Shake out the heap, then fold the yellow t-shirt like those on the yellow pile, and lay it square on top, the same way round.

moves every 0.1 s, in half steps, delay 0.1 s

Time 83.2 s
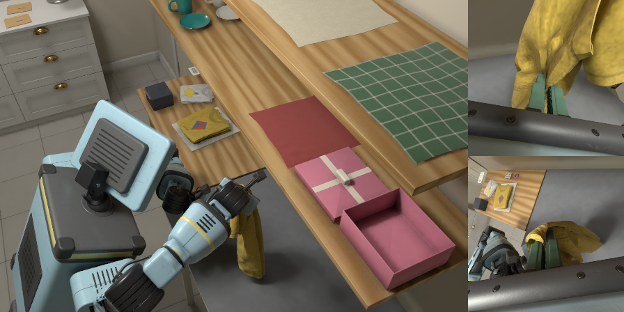C545 R506748464512571570580534451003e448715368 L502790469593533481480500402006e433799550

R493500495495478493500 L475470527503520510500
R493500493495478493500 L477470525505520509500
R495500493495478493500 L477470525505520509500
R493500495495478493500 L477472527505520509500
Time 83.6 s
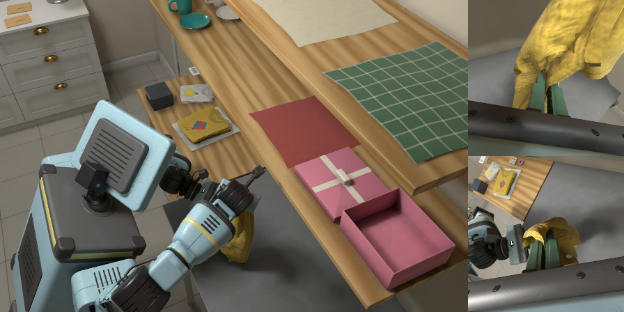C545 R504748463505573568589528464003e451717368 L497784475586540469466501406006e428793560

R493500495495480493500 L475472527503520510500
R493500493495478493500 L475470527503520510500
R493500493497478492500 L475470527505520509500e476472531
R495500493497478492500 L477470529505520509500e475472529
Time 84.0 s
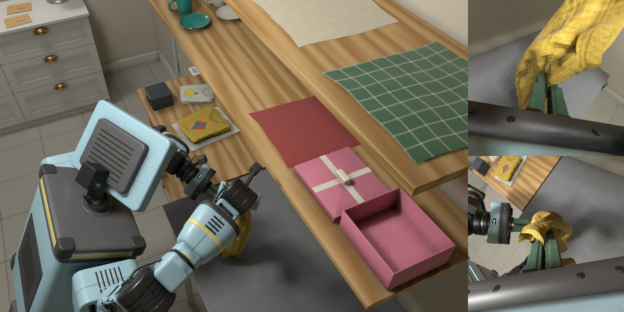C545 R503748462498575566595522478003e454719368 L492778481578547458452501412006e423788567

R493500495495478493500 L477470527505520509500
R494500499495478493500e522514501 L481468525507520509500
R494500501497478492500 L487466522511522511500
R496500500499478494500e525516503 L490464519514522512500
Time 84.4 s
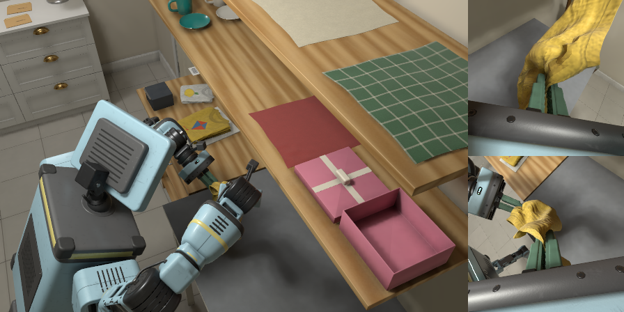C545 R501748461492577563599515493003e457721368 L487771487567554450440501420006e419783572

R496500500499476492500 L490462519514524512500
R494500501499476492500 L488460520513524510500
R492500503497476492500e519512510 L489462522513522510500
R494500503497478492500e525516509 L489462522515522510500
